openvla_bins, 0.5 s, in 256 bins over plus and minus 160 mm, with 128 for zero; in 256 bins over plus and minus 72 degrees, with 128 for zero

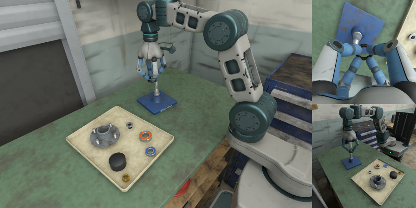R -19 -126 779, 2 80 60, -96 19 -22, 21, tips 0 -20 155, 20 0 156, 0 20 156, -20 0 156. Base. Camera 525, -2 -80 -60

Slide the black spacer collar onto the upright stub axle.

144 122 138 128 128 128 10 128 131 126 124 128 124 128 124 124 133 128 124 128 128 128
